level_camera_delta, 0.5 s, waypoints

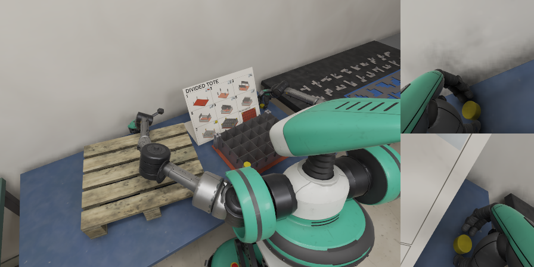R 379 841 1051, -1 100 3, -24 -3 97, 40, tips 15 20 124, 23 75 125, 6 75 125, -10 40 66, -22 39 60. L -320 842 806, -2 100 2, 69 3 -72, 38, tips 15 -21 124, 24 -74 125, 6 -75 125, -10 -41 65, -21 -39 59. Base. Camera 858, 0 72 69, 100 1 0

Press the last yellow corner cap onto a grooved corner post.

R500500500500500500492t500504500i500495500m501494500r500500500l500500500 L500500500500500500491t500497500i500507500m500506500r500500501l500500500 B500500500
